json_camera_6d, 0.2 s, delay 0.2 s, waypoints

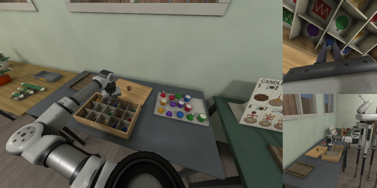R -193 64 680, -1 72 69, -90 30 -33, 19. Base. Camera 583, 0 -72 -70
{"arm": {"position": [-0.193, 0.064, 0.680], "rotation": [0.445, 0.620, -0.646, -0.895, 0.303, -0.326], "gripper": 0.019}, "base": [0.000, 0.000, 0.000]}

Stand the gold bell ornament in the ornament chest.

{"arm": {"position": [-0.193, 0.058, 0.674], "rotation": [0.453, 0.616, -0.644, -0.891, 0.308, -0.333], "gripper": 0.019}, "base": [0.000, 0.000, 0.000]}
